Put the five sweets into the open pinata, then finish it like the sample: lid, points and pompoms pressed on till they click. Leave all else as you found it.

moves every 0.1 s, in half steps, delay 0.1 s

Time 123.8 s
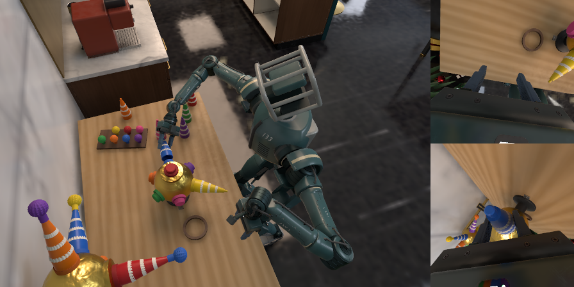C555 R435804454481545413567571522044e492761559 L519771345475597492471501596066e592749316

R507498478
R507500480
R507500480
R507498480
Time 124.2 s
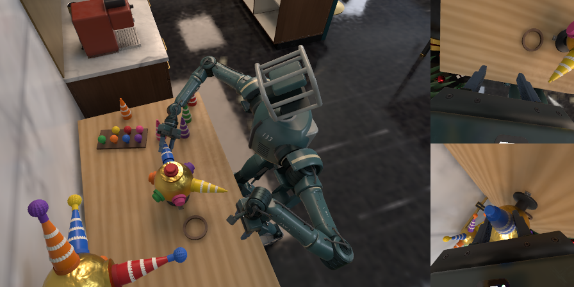C555 R436804449481545413567571522044e490761557 L519771345475597492471501596066e592749316

R507498480e489492489
R507500480e489490489
R505500480e490492491
R509496474e487496485
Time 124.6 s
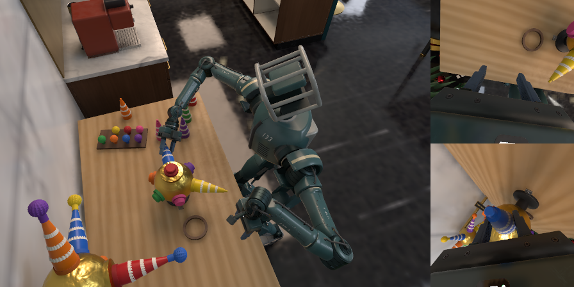C555 R437804446481545413567571522044e488759555 L518771345475597492471501596066e592749316

R512496471498498498500e487498485
R514496469e487500485
Re487500485
hold
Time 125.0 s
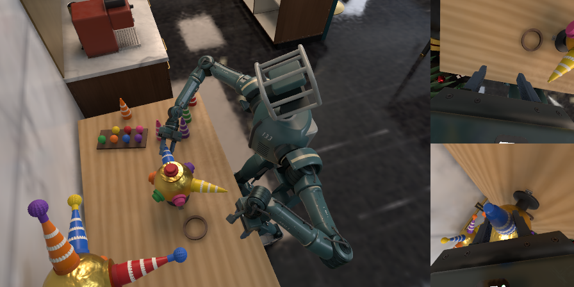C555 R437804446480546414567571522044e488758554 L518771345475597492471501596066e592749316

hold
hold
R509498476
R507498484498498500500
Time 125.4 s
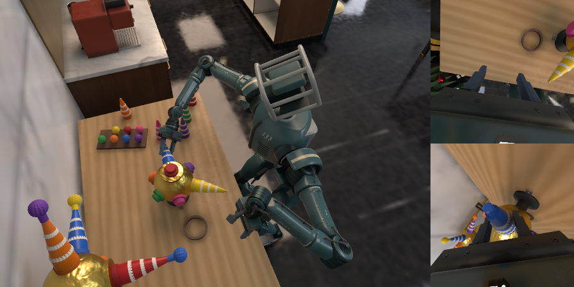C555 R437804446479546414567571521044e488757554 L518771345475597492471501596066e592749316

R505498490
R504498494
R502500498500500500500
R502500500
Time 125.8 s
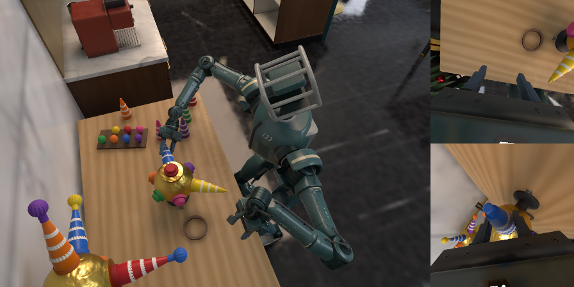C555 R437804446480546413567571521044e488758555 L519771345475597492471501596066e592749316

hold
hold
R502500500500498500522
hold
hold
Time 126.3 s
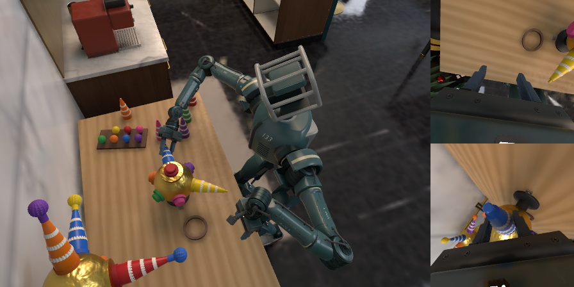C555 R437804446480546414567571522046e488758555 L519771345475597492471500596066e592749316

hold
hold
hold
R502494508
R505488522
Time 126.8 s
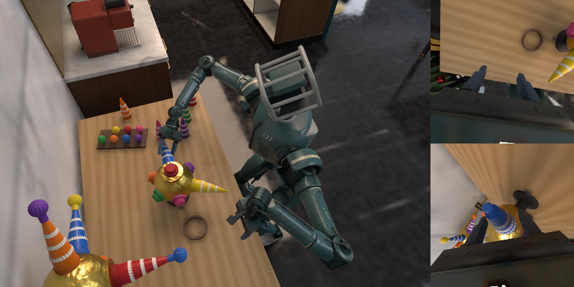C555 R437804446480546413567571522066e488758555 L519771345475597492471500596066e592749316

R511474547
R518462571
R521452585504502500508
R523446585510502503500
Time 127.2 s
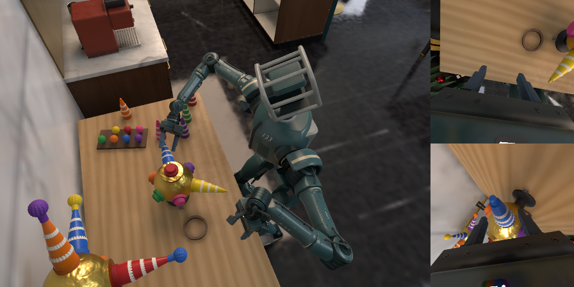C555 R439799455480546413567571522066e495757562 L519772345475597492471500596066e592749316

R528446568522502505500
R532448544538502508500
R535456516547504511500
R538466494551506513500 L500500500
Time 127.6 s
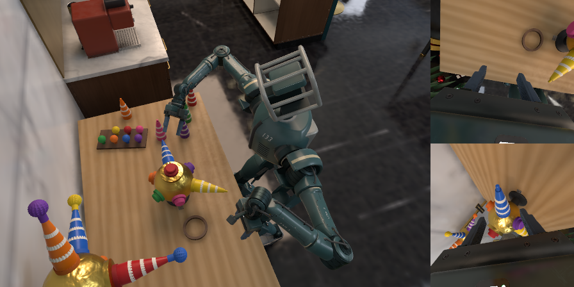C555 R445788470477558422565569532074e507753570 L519771345475597492471501596066e592749316

R543478476553506515500
R542492466553506515500e437452454
R536504460549506517500
R530516462545504515500
